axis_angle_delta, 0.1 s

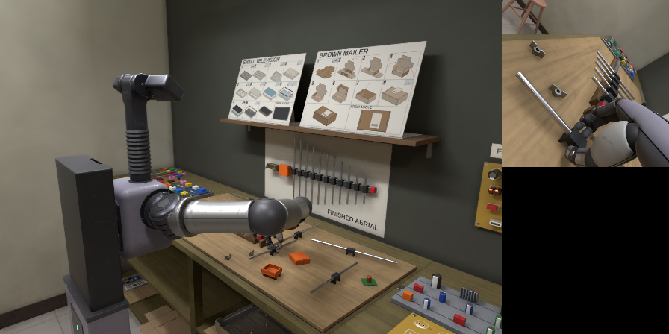R 430 -180 37, 0 5 -100, 0 100 5, 20, tips 13 23 104, 20 56 106, 5 55 105, -8 34 55. Base. Camera -330 -981 572, 62 75 -22, 77 -63 0

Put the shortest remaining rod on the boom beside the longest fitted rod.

position: 0.0 0.0 0.0; gripper: 1.1; thumb: 0.0 0.4 0.0; index: 0.0 -0.7 0.0; middle: 0.0 -0.5 0.0; ring: 0.0 0.0 -0.1
